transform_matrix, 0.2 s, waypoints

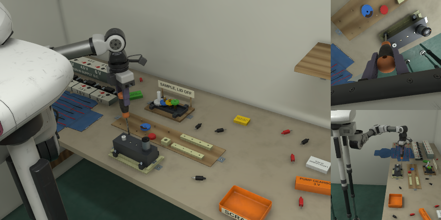R 668 38 205, -1 -1 -100, -44 -90 2, 31. Camera -229 -677 892, 72 44 -55, 49 -87 -6
matrix: 0.898 -0.440 -0.012 0.668 -0.440 -0.898 -0.011 0.038 -0.006 0.015 -1.000 0.205; gripper: 0.031

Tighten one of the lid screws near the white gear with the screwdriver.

matrix: 0.896 -0.444 -0.007 0.669 -0.445 -0.896 -0.009 0.038 -0.003 0.012 -1.000 0.201; gripper: 0.022
